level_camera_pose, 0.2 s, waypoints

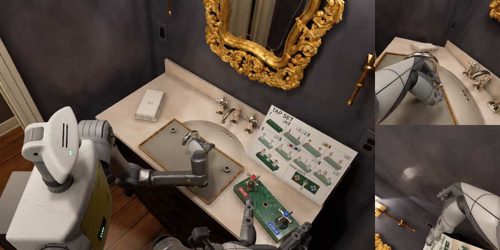R 182 601 288, 50 13 85, 86 3 -51, 104, tips 9 -10 133, 25 112 135, 7 113 135, -11 113 131. L 86 1195 956, 54 61 57, 73 0 -69, 14, tips 15 -29 134, 17 -72 135, 7 -47 80, -11 -43 72. Base. Camera 1288, 0 74 67, 100 1 0
R546650322550513585586503449104t500500500i500500500m500500500r500500500 L521799489554561557573500431014t500500500i500500500m500500500r500500500 B500500500

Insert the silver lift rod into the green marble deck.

L521799489554561557573500431012t501497500
